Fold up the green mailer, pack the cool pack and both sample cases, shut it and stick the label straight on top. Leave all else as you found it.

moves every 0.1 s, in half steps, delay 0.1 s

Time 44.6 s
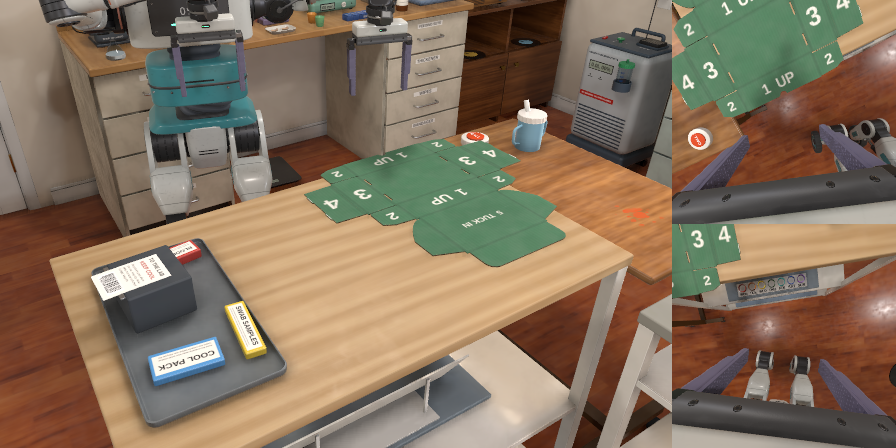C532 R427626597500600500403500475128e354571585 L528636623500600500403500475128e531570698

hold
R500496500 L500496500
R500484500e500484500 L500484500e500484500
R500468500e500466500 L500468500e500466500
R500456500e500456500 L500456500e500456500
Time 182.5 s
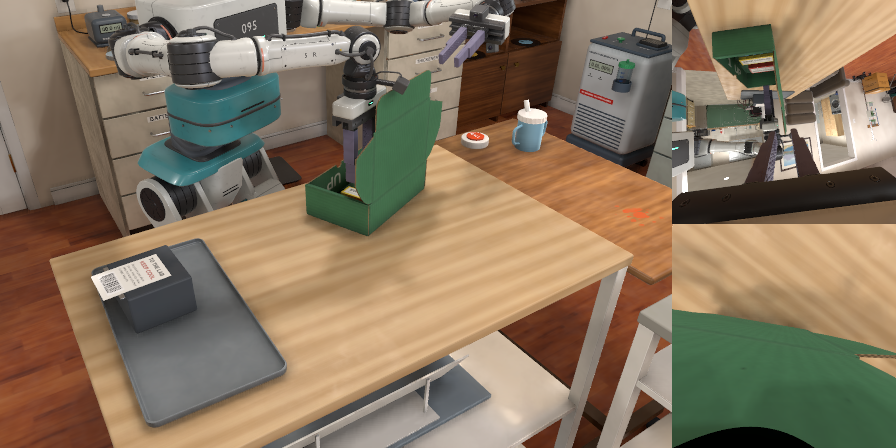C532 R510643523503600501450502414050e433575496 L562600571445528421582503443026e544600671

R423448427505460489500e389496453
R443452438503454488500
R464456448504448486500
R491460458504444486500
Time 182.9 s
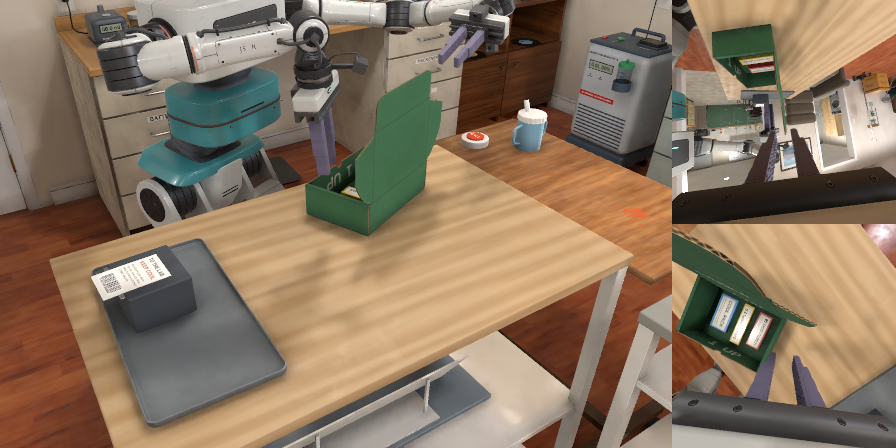C532 R495631508512599507482509402030e413575488 L562600571445528421582503443026e544600671

R512464468503440484500
R529468476501436483500
R537472482501436483500e526498505 L497502497500500500504
R543474487501436483500 L486508478
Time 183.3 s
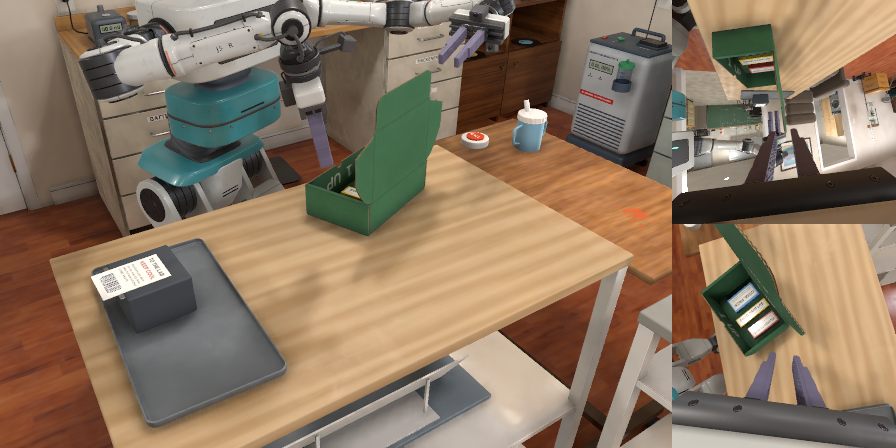C532 R498623501519597517529511405030e414577488 L562600571445528421582503443026e544600671

R545472488501436483500 L473516459499500497500
R545474488501434483500 L466518449497500497500
R543476489499438482500 L467516452497502497500
R529484494500460487500 L477512469
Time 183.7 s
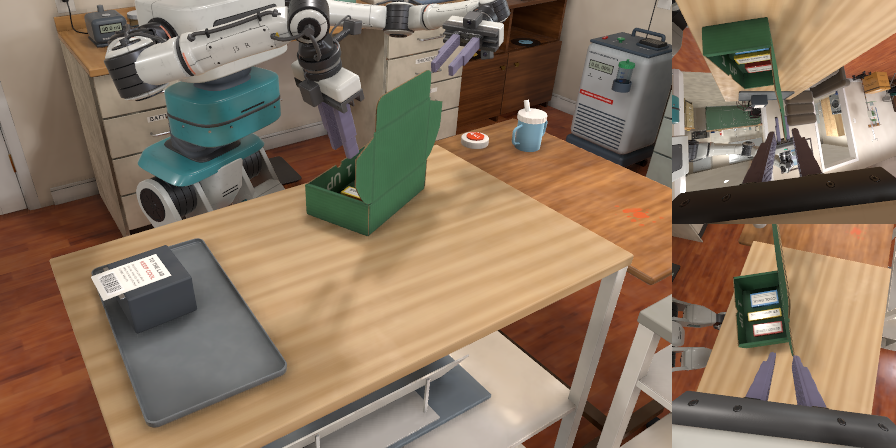C532 R508617499520594529572506431030e426577492 L556604562445528421582501443030e544603668

R515492496499480493500 L489504486
L497500497
hold
hold
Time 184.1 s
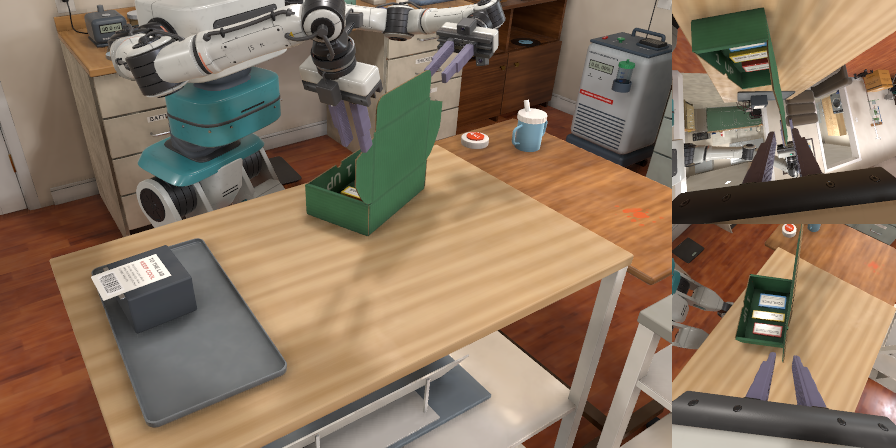C532 R511616498519593532582503443030e428577493 L554605559445528422582500442030e544604667

hold
hold
R502514505501500498500 L494500493499498502500
R506532511501498498500 L487504485500498504500
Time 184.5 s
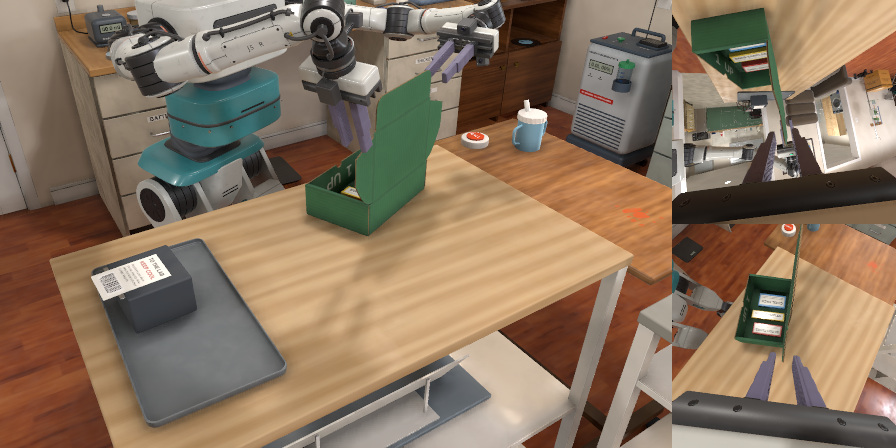C532 R511617499520593532582502442030e428577492 L553605558445528421582500443030e544604668

R511556518e498522495 L477510469
R517570525500500500470e500522496 L469514457502500501470
R513558519e497522497 L476512467
R506532511 L488506483
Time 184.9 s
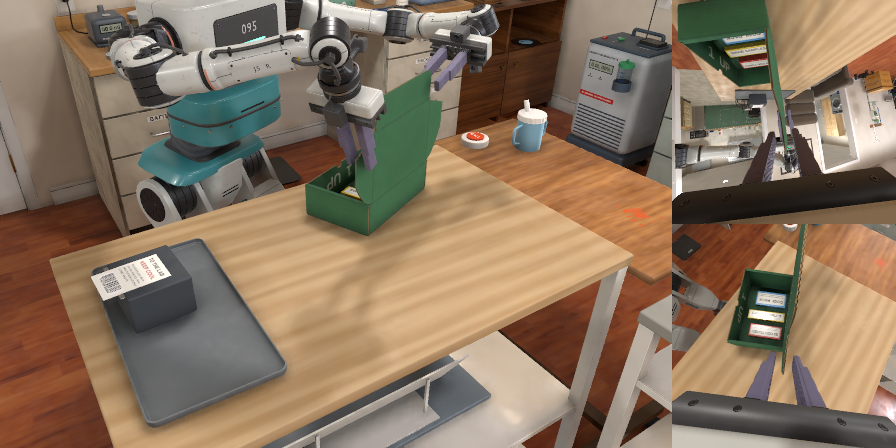C532 R514630503520593532582502443030e428582491 L548607551445528421582502443030e544605664

R502514505 L496502494
hold
hold
hold
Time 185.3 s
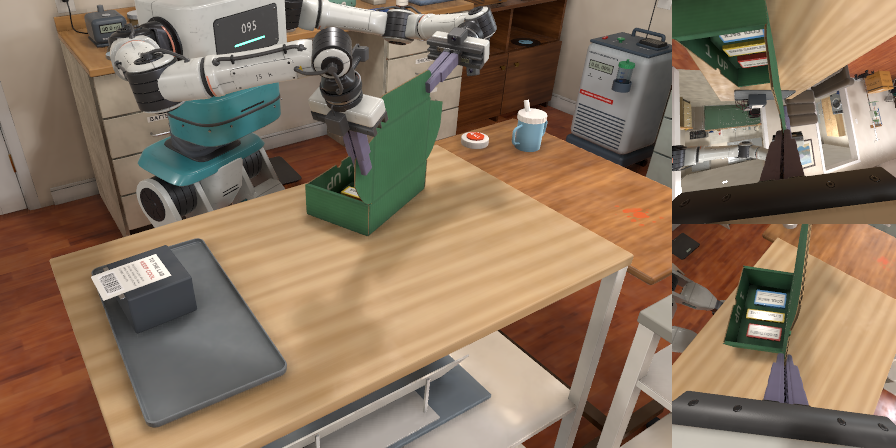C532 R515631504520593532582502443002e428583491 L547607550445528421582502443002e544606664

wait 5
L502500501
hold
hold
L496500505484498477500
L489502510466498454500
L485506513456500438500e485526561
L485510513450500431500e481532561
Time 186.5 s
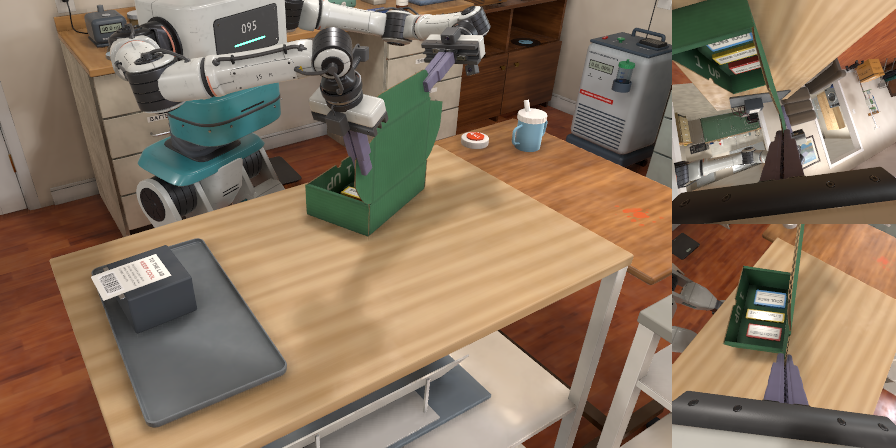C532 R515631504521593531582501443002e427583491 L545608551452527417580474445002e542609673

L485514513447500425500e476540557
L488518512446500422500
L491520509446500422500
L494522508446500422500
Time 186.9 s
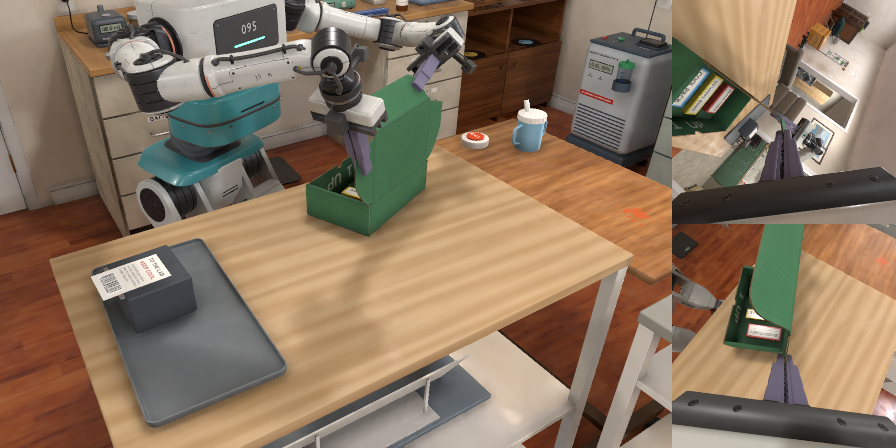C532 R515631503521593531582501443002e427583491 L542611554464515408547418468002e536620683

L496524505447500425500
L499524502449500428500
L502522501452500432500e460572477
L503520499454498437500e463564470
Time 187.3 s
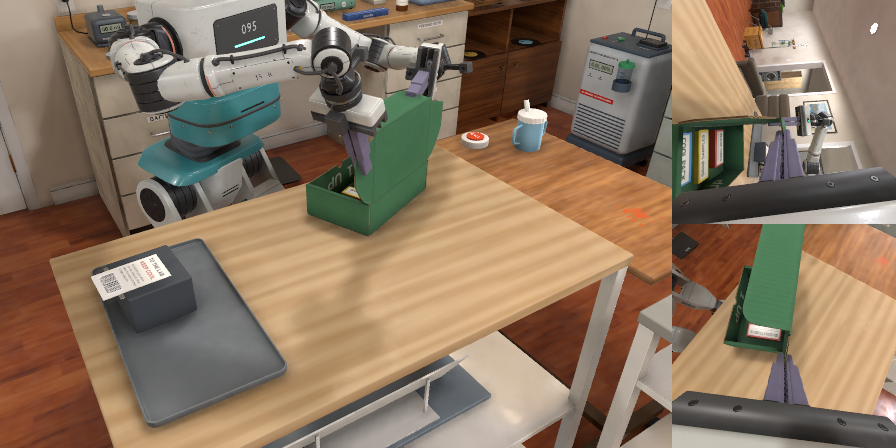C532 R515631504521593531582501443002e427583491 L541616555467498406494400505002e527636682

L503516497463498448500
L503510497474498461514
L503504499
L499498502502500505500
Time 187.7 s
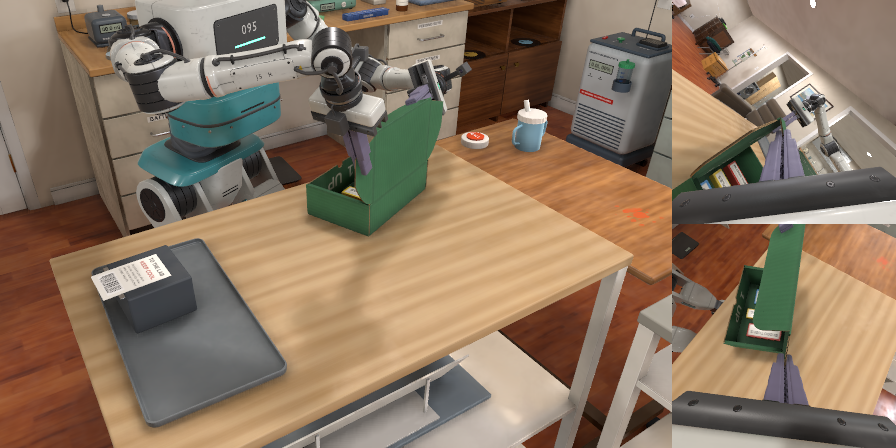C532 R515631504521593532582501443002e427583491 L542619554464487407461412528002e522644676

L499488506522500534500
L501482516537500554500
L511486547537500552500
L523488570530502536514
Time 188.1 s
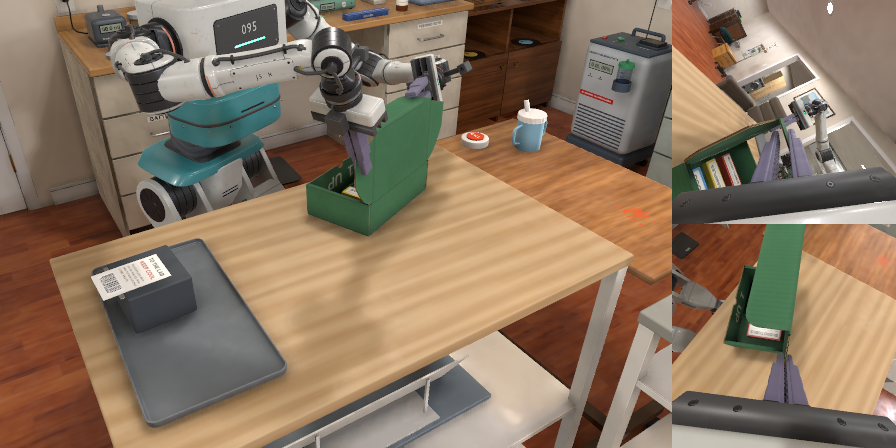C532 R515631504521593532582501443002e428583491 L542616557467495406487401510016e526635685

L527486556521520492500
L526480530512540450500e556444444
L528480515509548432500
L530482516508548429500
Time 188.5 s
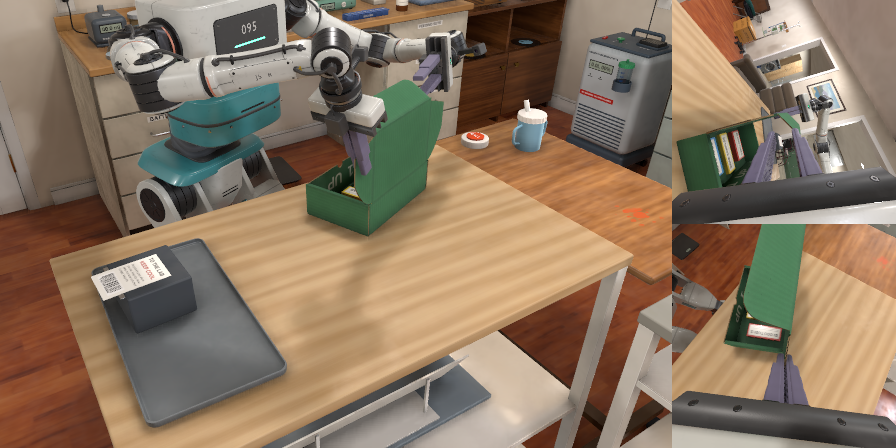C532 R514631504520593532582502443002e428583491 L549612568449519416465406500030e536622678

L528488515508548429500
L525494512508548429500
L521502507510548430500
L517508501510548430500
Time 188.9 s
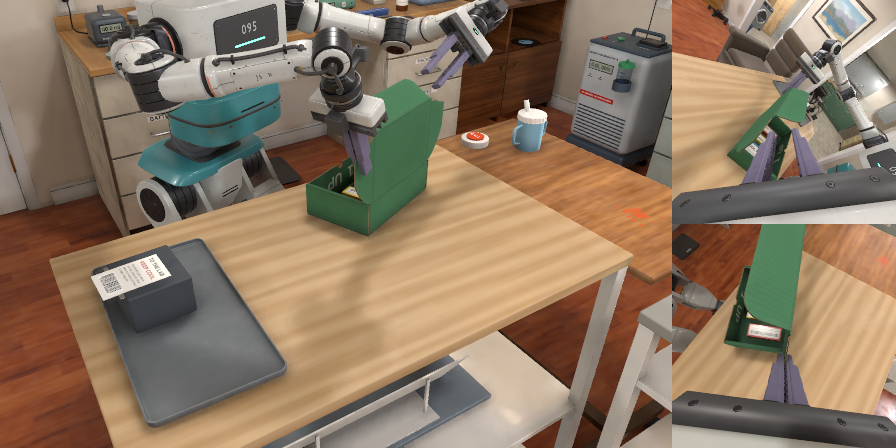C532 R514631504520593532582502443002e428583491 L555610571441554440425436516030e544605658

L515514496509548427500
Re500498500 L516520494509546427500e502434468
L517520492508546429500e499444482
L515518491508544435500e498462486
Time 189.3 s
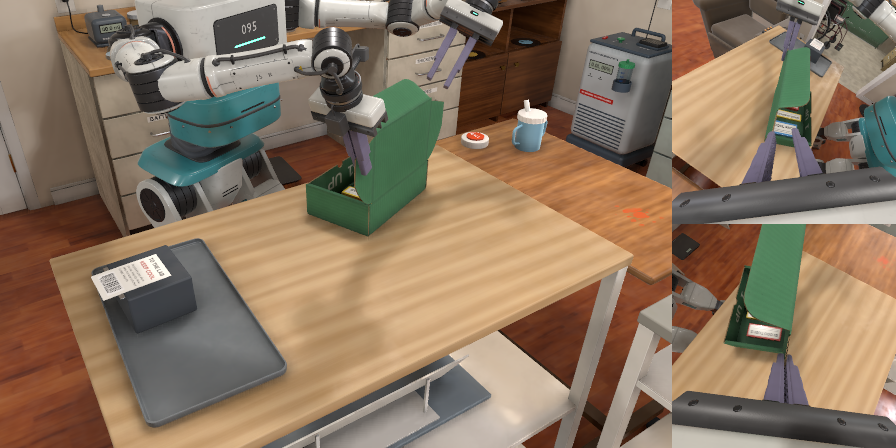C532 R514631504520593532582502443002e428583491 L558613570459582461412475540030e545591649

L510512492505530456500e499484488
L506504496501514478500e501496494
L503502499502506492500
hold
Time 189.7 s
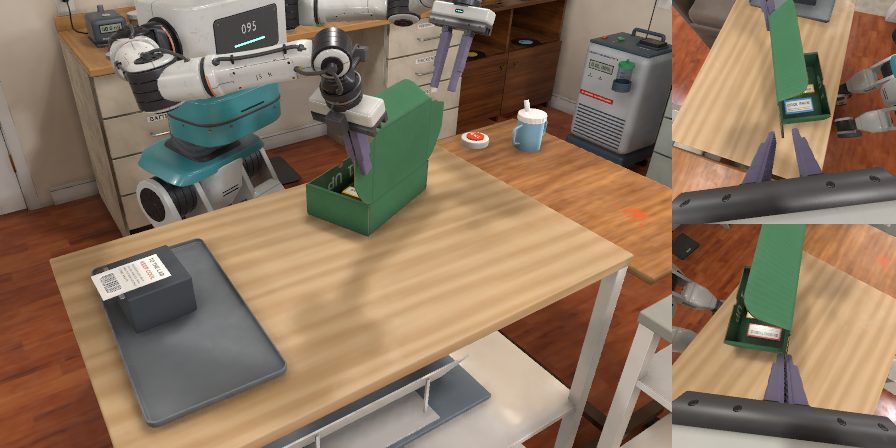C532 R514631504520593532582502443002e427583491 L560615569477593470418498557030e544588647

hold
hold
L497516492497500501500
L495534482
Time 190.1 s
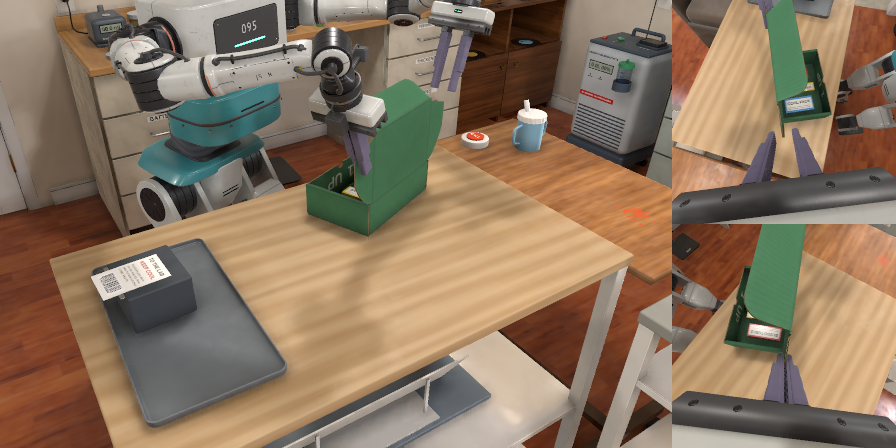C532 R514631504520593532582502443002e427583491 L560616569478593471418498558030e544589647

L490556478497500501500
L484570477499500502470
L486558483500500500500
L491534487
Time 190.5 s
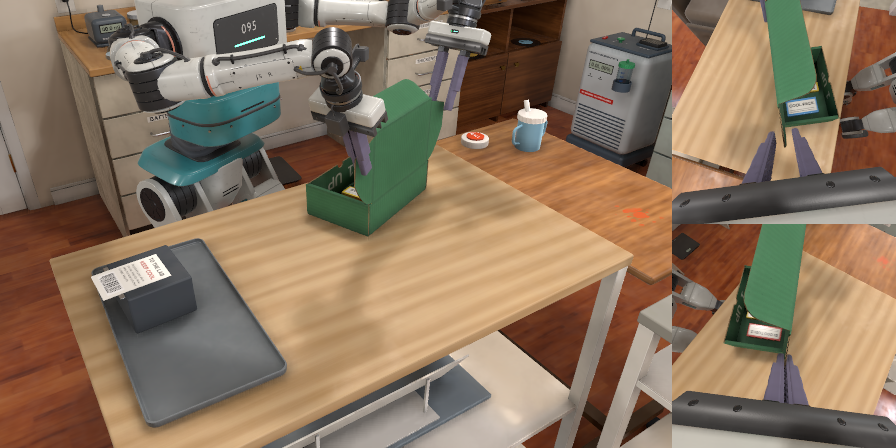C532 R514631504520593532582502443002e427583491 L557629564477592470418498558028e544597647

L495514496
hold
hold
R495500506500526500500 L493506501500474500500e504502530
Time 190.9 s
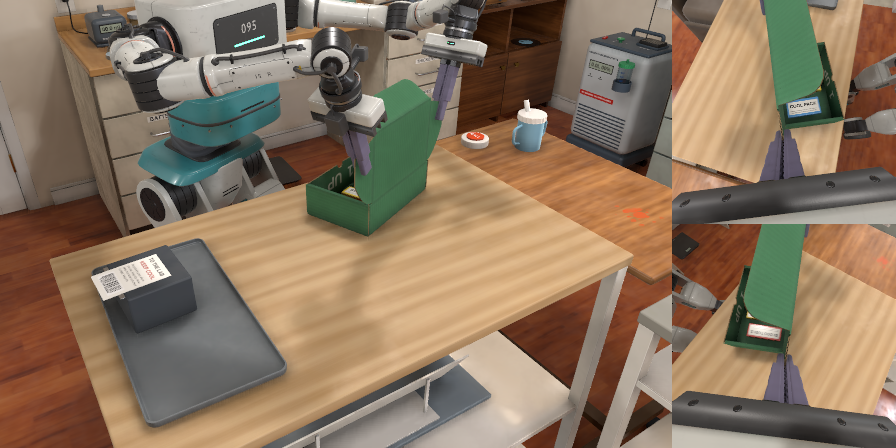C532 R514631504520593532582501443002e427583491 L557631563478593470418499558002e544597647

R488500512498554499500 L484506506500450500500
R486500516497560497500 L480506506498442499500
R488502516499558497500 L480506504496440498500
R489502519500560496500 L479508503496440498500
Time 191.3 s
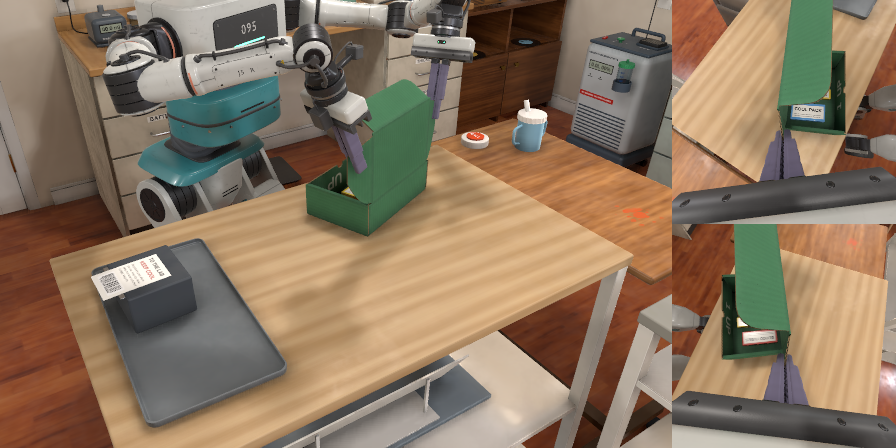C532 R512631506532592520555499417002e415583487 L554631565491592463403501526002e545599658

R491502520498560495500 L477508503495440497500
R493504521499558493500 L477508503493438497500
R492504523498558490500e491484500 L475510502491440496500
R493506525499558488500e503482503 L476510500489442495500
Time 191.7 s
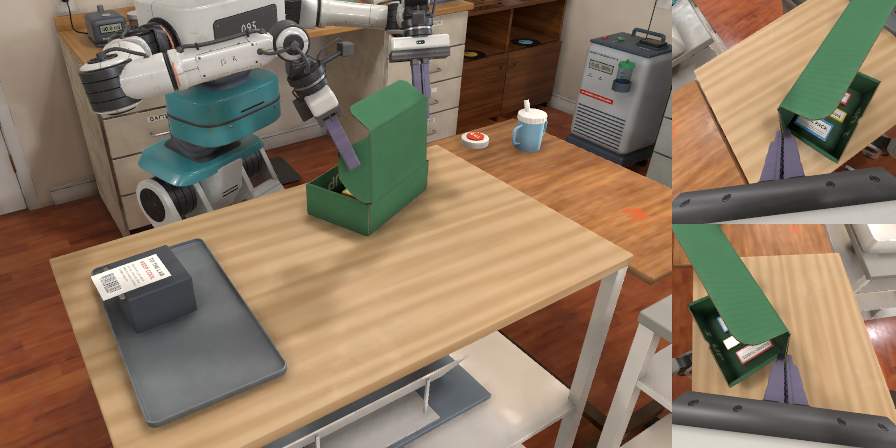C532 R509632510544590501512495401002e409580486 L549631565514590458402505479002e545600663

R495506524500558487500e515486505 L476512500489442495500
R495508524500558485500e527488508 L477512498485440495500
R497510525501558483500 L477514498483440494500
R498510523501556478500 L478516496481442493500
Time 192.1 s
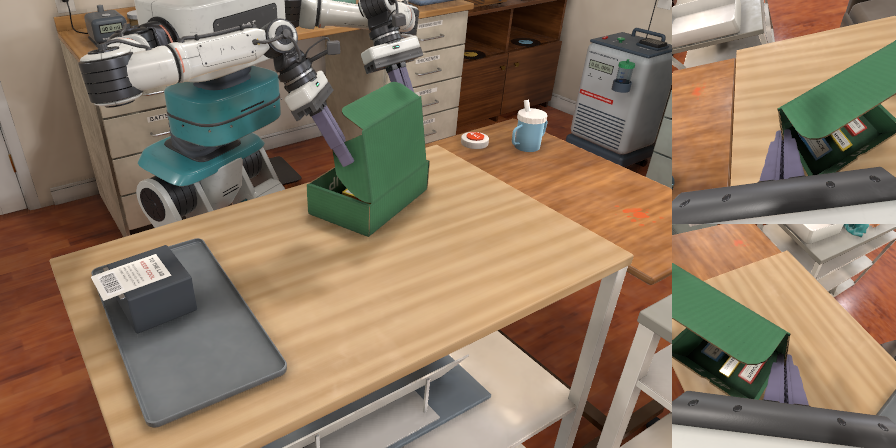C532 R507633516551582475461495408002e414578487 L542633565541582460426504433002e545603656

R499512522501552478500 L480516495479446493500e493510444
R500514513496532476500 L487520499479466488500e496500472
R500518504487510476500 L495522502482490481500e500504504
R503522499481502474500 L502526501481498474500
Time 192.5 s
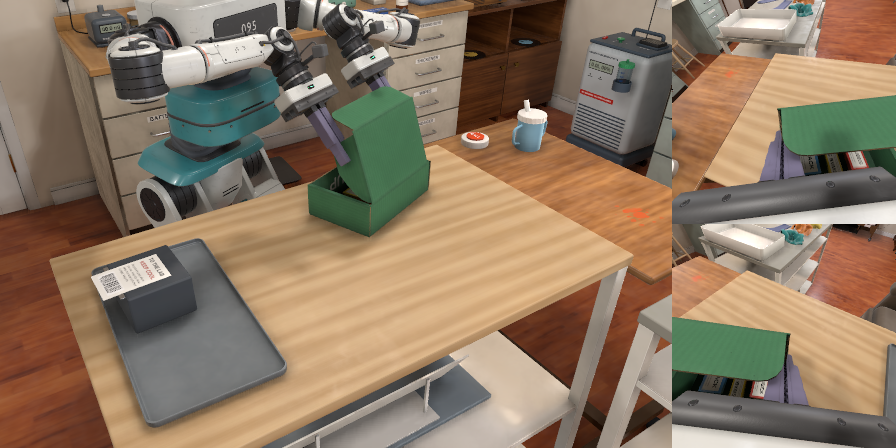C532 R507636520556572458439501421002e422580489 L539635565558572460445498417002e544604651

R507526494478500470500 L508530497478498470500
R513530491477500468500 L515534491477500468500
R517532488476500467500 L518536489476500465500
R518534489477500468500e525554512 L520536490476498467500e494526504
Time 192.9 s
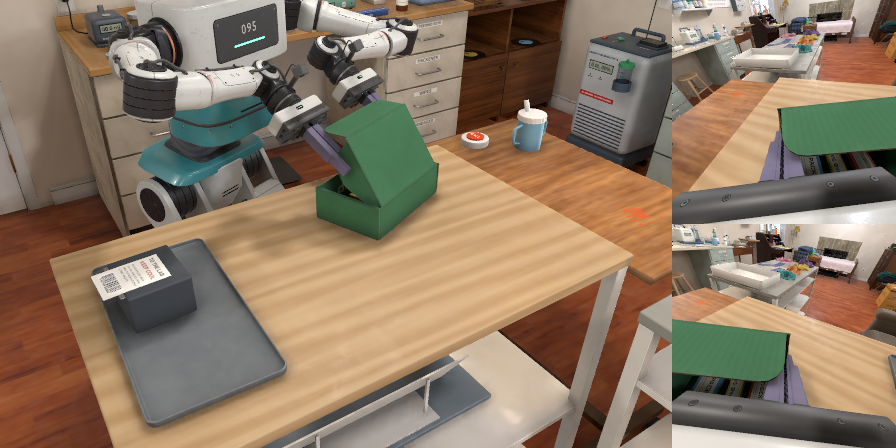C532 R509642518571547448440502420002e426592490 L541641563572547449444497417002e542613653

R517532488479500468500e526550514 L518534489478498470500e485546504
R513526491483500475500 L516528490483498475500
R510520493489500482500 L511522496489498482514
R505510498495500491500 L506512496495500491500
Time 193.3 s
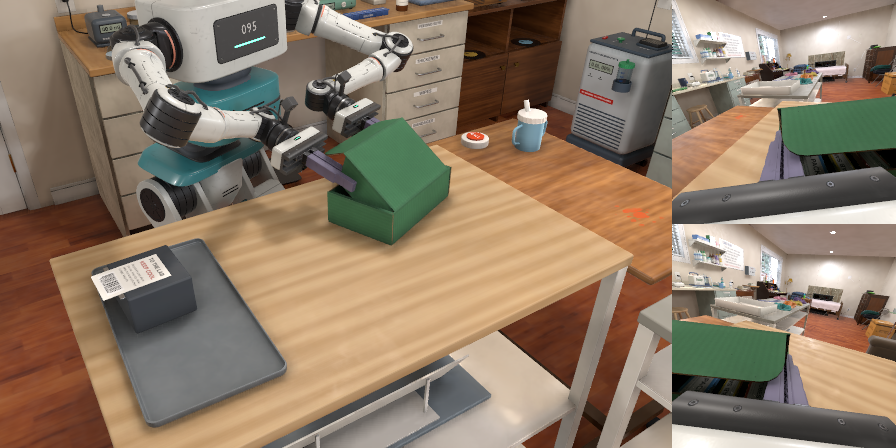C532 R512648516579522442440503420002e431602493 L544648561580521444443497418002e539622654

hold
L503500499499498502500
hold
hold
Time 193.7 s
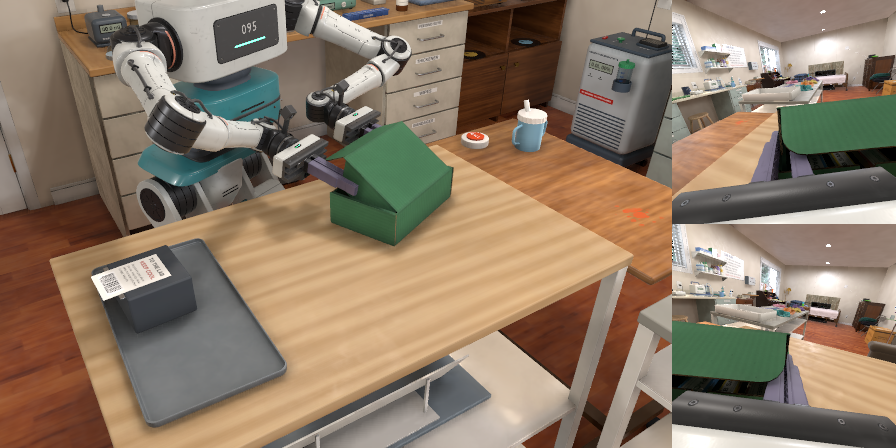C532 R512649516579519442440503420002e431602493 L544649561581518444444496418016e539622654

L497500503
L480496515
L463492527503502499500
L457488531e498504499
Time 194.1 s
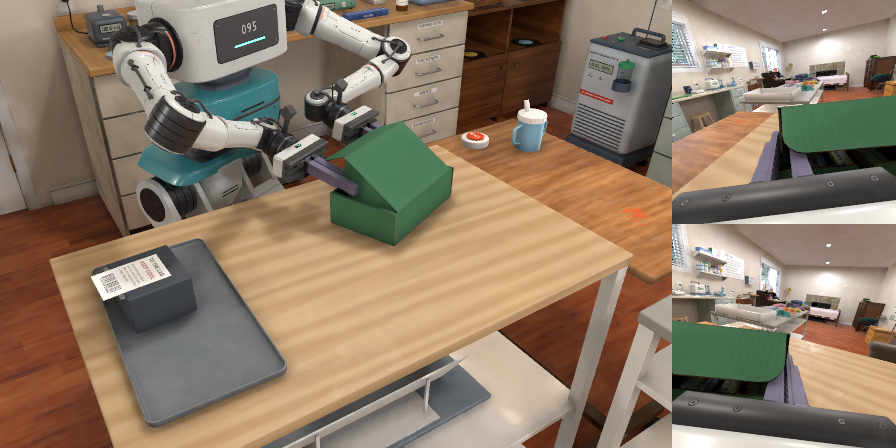C532 R512649516579519442440503420002e431602493 L541648563581518444444497418016e538624654

L463488533e499502497
L493492543501500498500
L531494547504502500540
R500502500500500500500 L566484528527506504540
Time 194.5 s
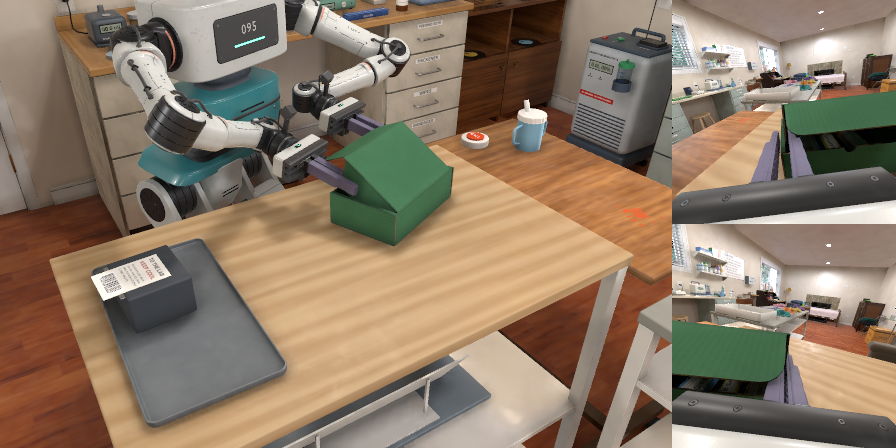C532 R512649516579519442440503420002e431602493 L537646572580519443442498418016e539621662

L582472503551514508540e527390565
L565462488559520512540e523382546
L537456486558524513540e512394526
L520454485560528514531
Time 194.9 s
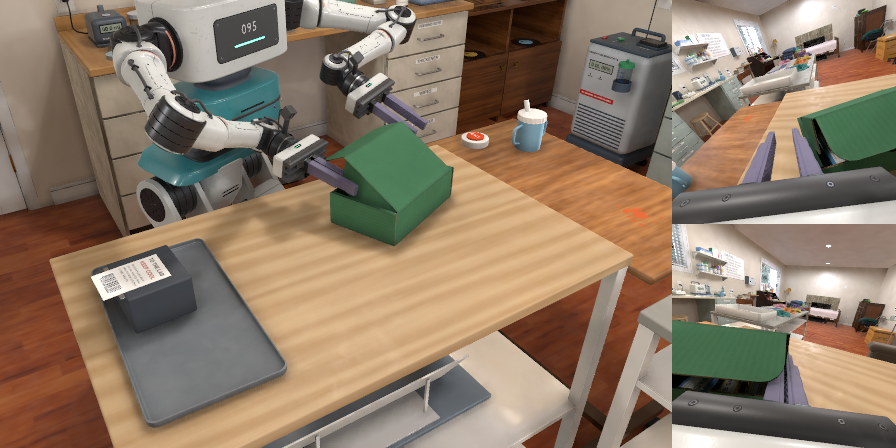C532 R512649516579519442440503420002e431603494 L552639573572544446433523430052e544597672

L512454484561530517514
L499462478558534518500
L486470474555538519500
L469484468550542521500
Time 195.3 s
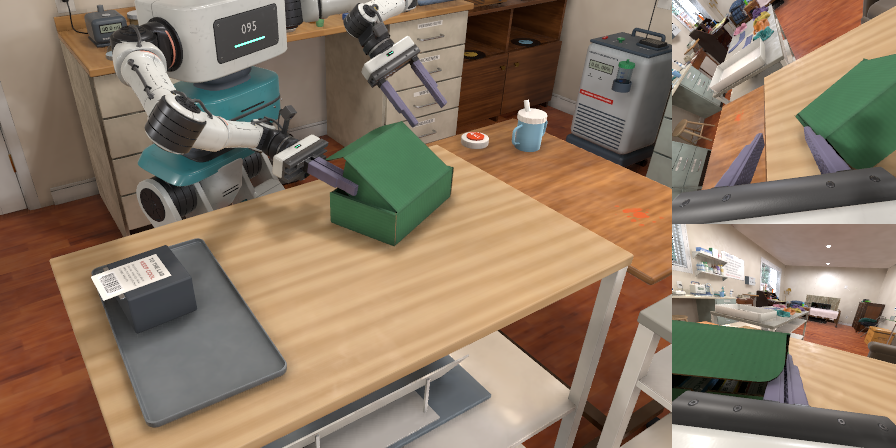C532 R512649516579519442440503420002e431603494 L554629568552573457415538463074e544581666

L452494460545546523500
L441502455542548524500
L436506453539550525500
L435508455538550527500
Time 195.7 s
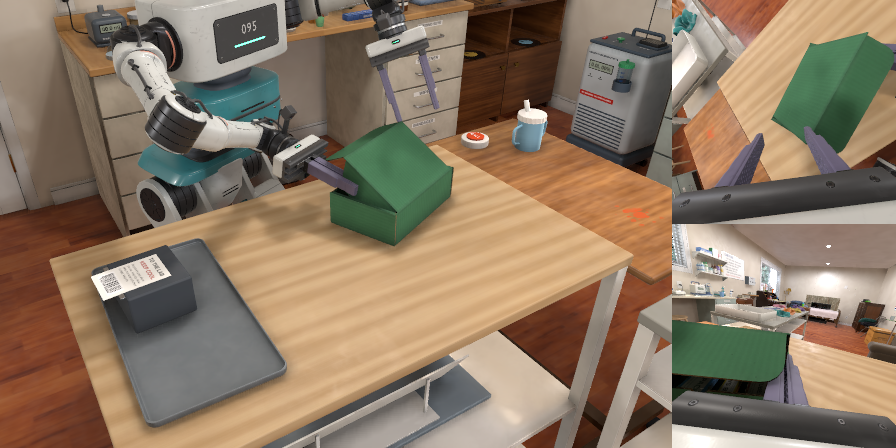C532 R512649516579519442440503420002e432603494 L543628559524593472404527507074e543575647

L437508456538550528500
L437506456536550527500
L440502457535548525500
L459500470525534518500
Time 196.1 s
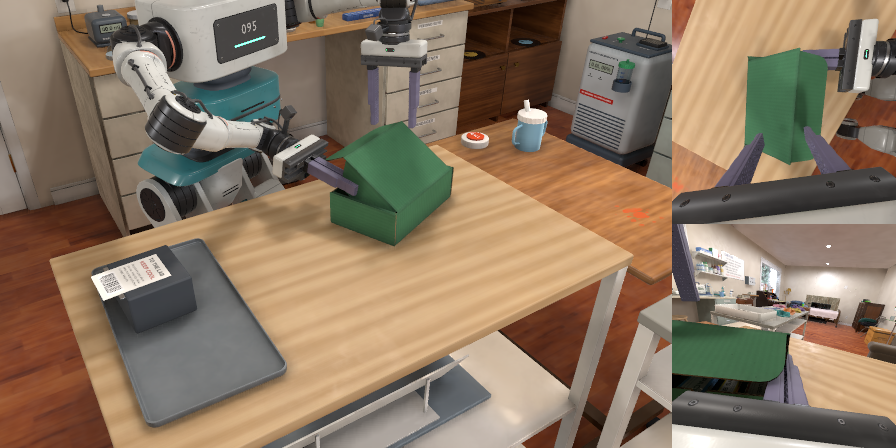C532 R512649516579519442440503420002e432603494 L527629548494600500415495552074e534575621

L480500486511516509500
L495500497
hold
hold
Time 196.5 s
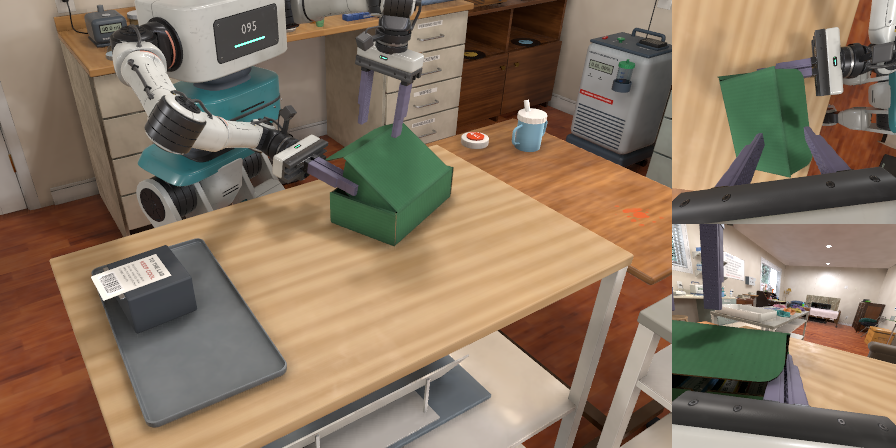C532 R512649516579519442440503420002e431603494 L524629546490599506419488557074e530576616

hold
hold
L505516498503502499500
L508530497
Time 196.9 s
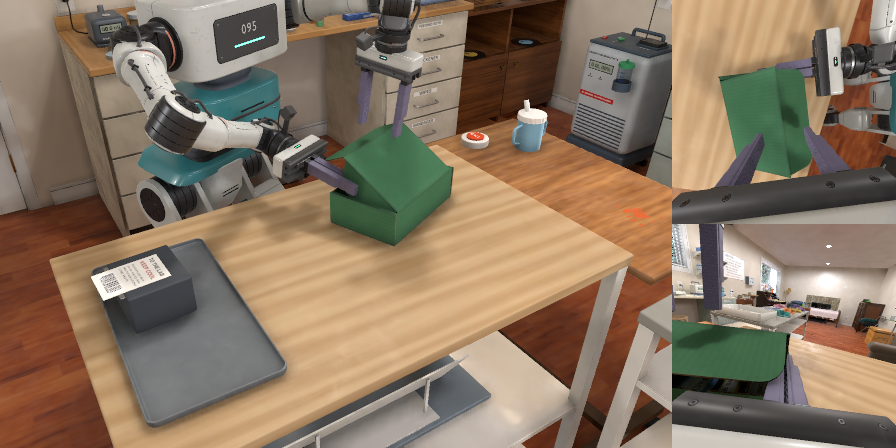C532 R512649516579519442440503420002e431603494 L525630546491599506419489558074e530576615

L503536499e503510499
R500500500500500500514 L502534501500500500500
L499526502
L497516501498500499500
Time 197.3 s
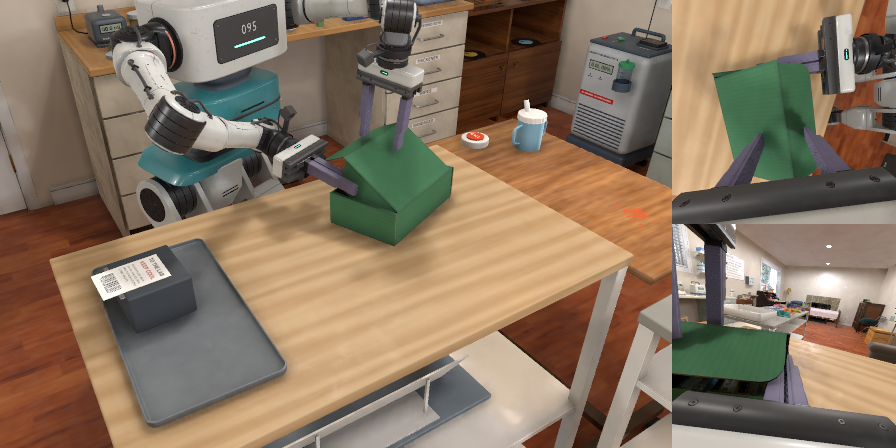C532 R512649516579519442441503420002e431603494 L525637546491599507419488558074e531579616

hold
R497500501
R483494512e492514498 L500502500
R467490524e486528498
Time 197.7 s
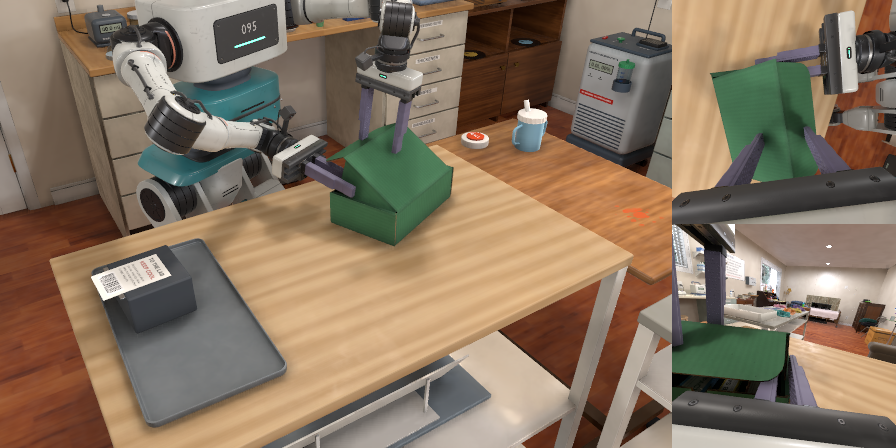C532 R511648517579519442441503420016e431604493 L525638546491599507419489558074e532579616

R459488527499498502500e479530497
R460490521e474530495
R459492492e446526484
R465494455499500502484e419502471
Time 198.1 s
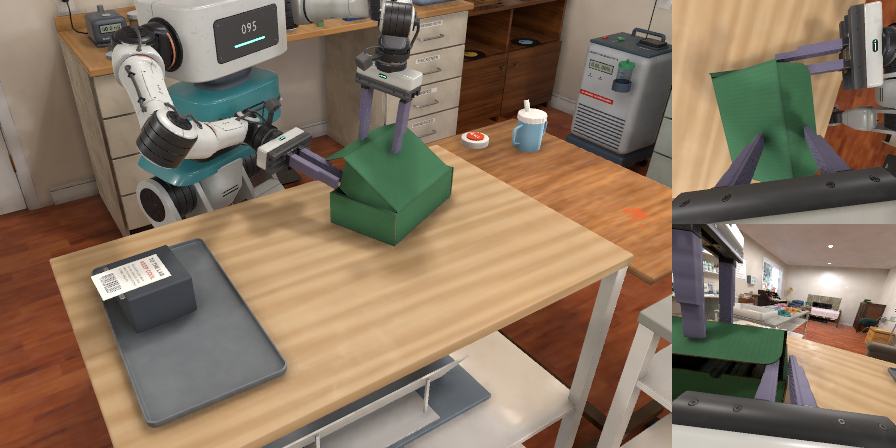C532 R501646520580520443441502419016e423610491 L524638546491599507419488558074e532580616

R503494427510498516500e416446463 L501500498501500498500
R545494417523496531500e429412467 L500500500
R569498426536496536500e457416483
R579502444545494536500e482428492
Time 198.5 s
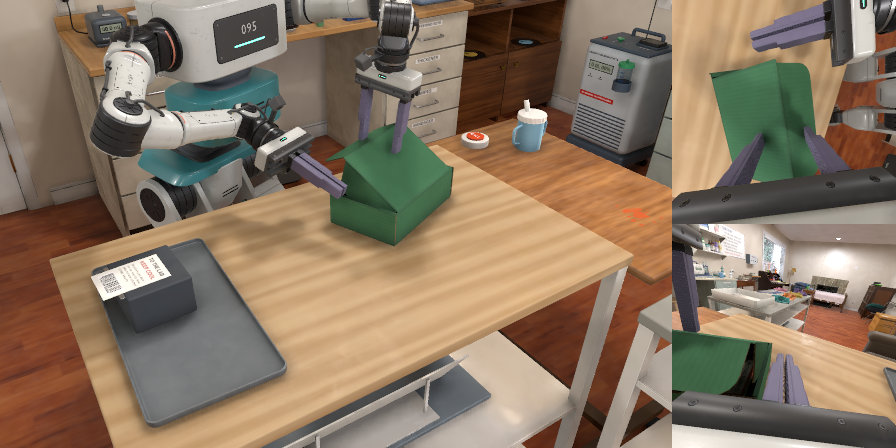C532 R509645503575543449442503418000e409596485 L524638546491599507419489558074e531579616

R582502456551492532500e504438500 Le500498500
R581502462550492530500e526462505 Le500502500
R583502479548490529500e552498511
R583508501549490527500e575512519 Le500494500
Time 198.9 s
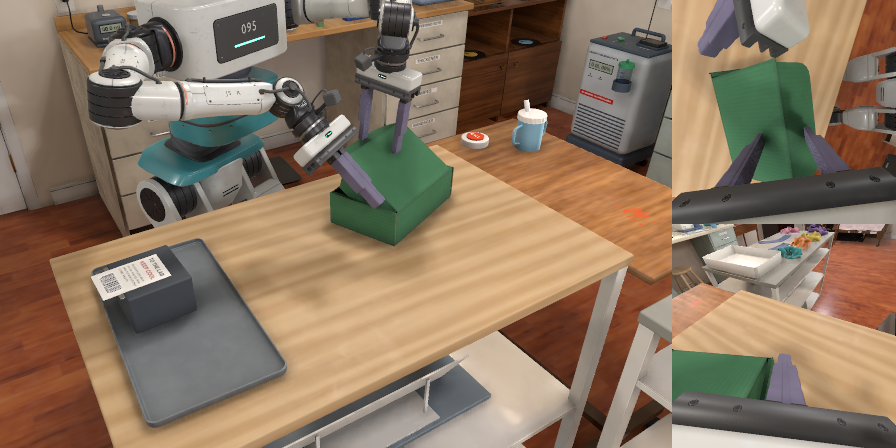C532 R527645495563574475444520419000e414588486 L524638546491599507419489558074e532579616

R579518525548488524500
R579524558541486521500
R576530583538486518500
R573532595536486517500
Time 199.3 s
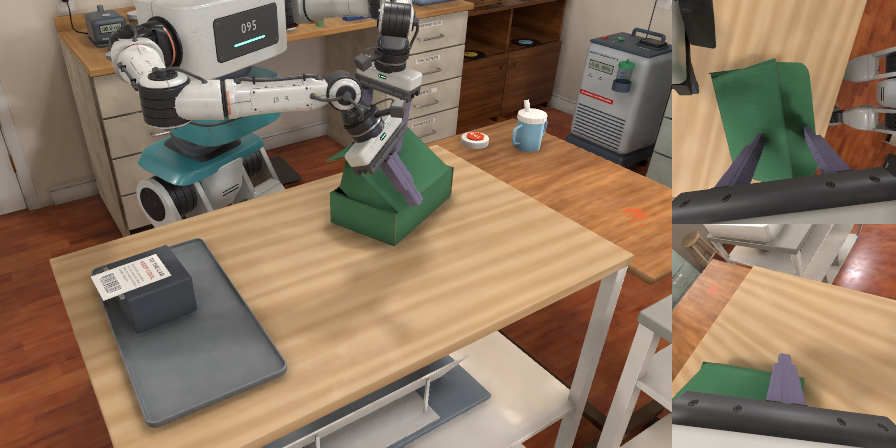C532 R545650506550586508447538424000e436592495 L524638546491599507419489558074e531578616

R562534586531488514500
R538542566522492510500
R514544542513496506500 L501502498497500497495
R499526522 L503508497491500487500
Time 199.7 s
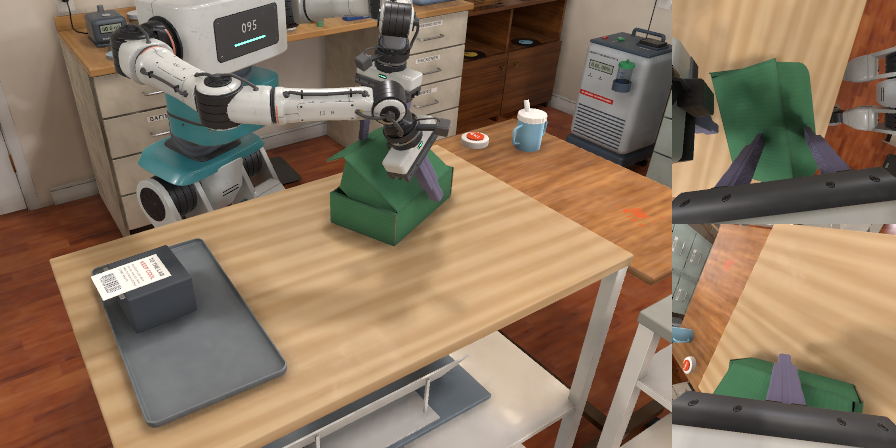C532 R554658522541587528449547428000e451599507 L525638546492600506419490558074e532578617

R493508510 L505510498484500477487
R493500501 L505512498480500471500
L509512495480500471492
L510510493481500474500
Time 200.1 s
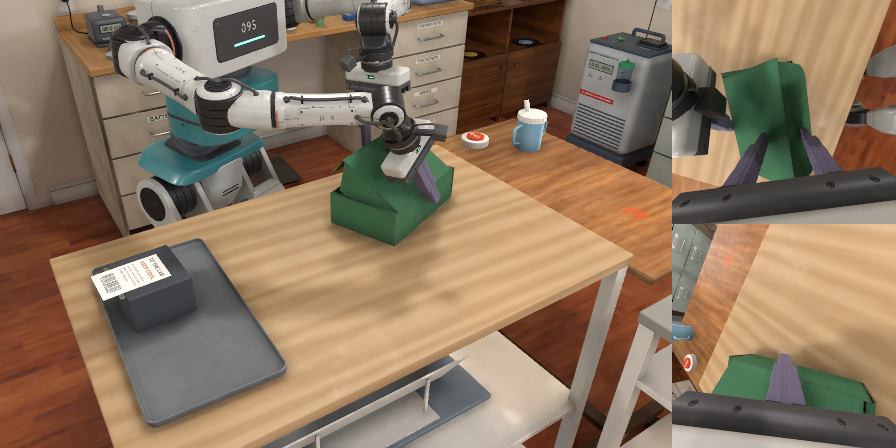C532 R553659523541587528449547428000e450599506 L526640545512599492420514558053e535577623

L510508493481500474492
L510508493482500476500
L510506493487500481500
L507506494491500487500
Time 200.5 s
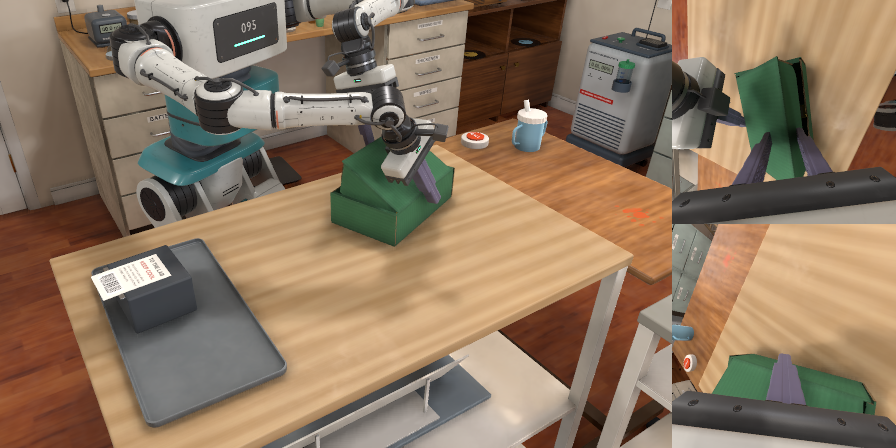C532 R553659523541587527449547428000e450599506 L527641544530593479425536555046e537576627

R499502502 L506510496493500490500
L504518502491498487500
L500526504489498482500
L497528505490500484500
